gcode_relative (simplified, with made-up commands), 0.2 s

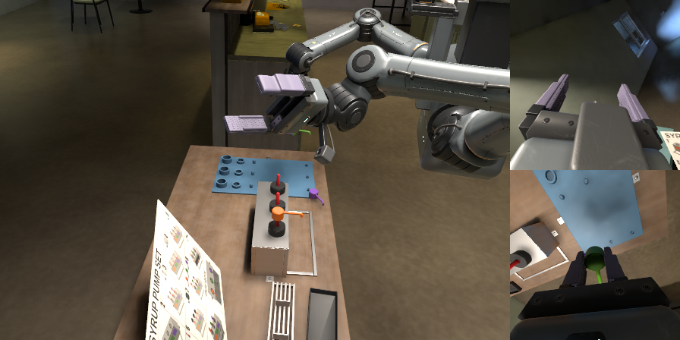R 506 -289 1026, 0 0 -100, -6 -100 0, 35. L 434 584 1490, 64 74 22, 55 -25 -79, 94. Base. Camera 273 1159 1748, 21 -82 -53, -96 -26 3

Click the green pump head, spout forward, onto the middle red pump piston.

T1 G91 G1 X0.0 Y0.0 Z0.0 A0.0 B0.0 C0.0 S23.5
M100 (base) -12.7 57.0 0.0
